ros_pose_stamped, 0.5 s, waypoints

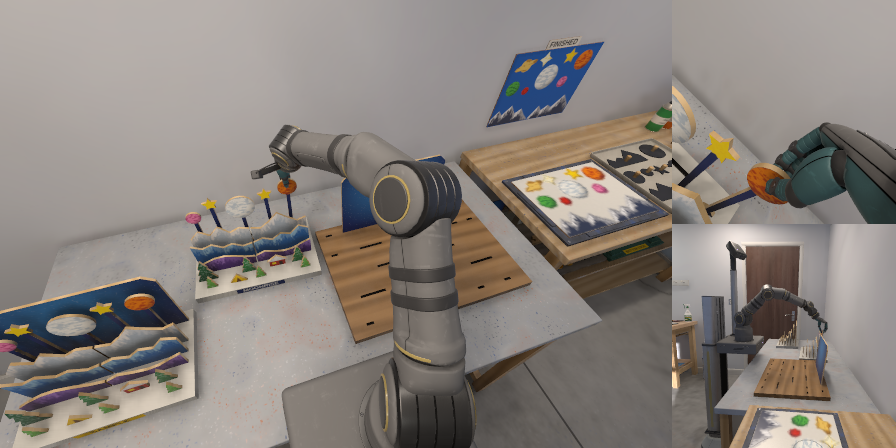R 636 72 225, 4 -1 -100, 100 -3 4, 1, tips 13 32 104, 18 45 105, 4 46 106. Base. Head -18 49. Camera 14 135 760, 62 -20 -75, -31 -95 0
pose: {position: {x: 0.6363, y: 0.0715, z: 0.2255}, orientation: {x: 0.718, y: 0.696, z: 0.010, w: 0.015}}
gripper: {position: 0.0012}
thumb: {thumb_x: 0.0129, thumb_y: 0.0317, thumb_z: 0.1043}
index: {index_x: 0.0183, index_y: 0.0454, index_z: 0.1049}
middle: {middle_x: 0.0036, middle_y: 0.0456, middle_z: 0.1055}
base: {forward: 0.0000, left: 0.0000, turn_left: 0.000}
head: {pan: -0.314, tilt: 0.855}

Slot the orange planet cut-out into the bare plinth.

pose: {position: {x: 0.6308, y: 0.0715, z: 0.2237}, orientation: {x: 0.718, y: 0.696, z: 0.008, w: 0.023}}
gripper: {position: 0.0003}
thumb: {thumb_x: 0.0137, thumb_y: 0.0446, thumb_z: 0.0997}
index: {index_x: 0.0174, index_y: 0.0377, index_z: 0.1013}
middle: {middle_x: 0.0041, middle_y: 0.0407, middle_z: 0.1036}
base: {forward: 0.0000, left: -0.0001, turn_left: 0.000}
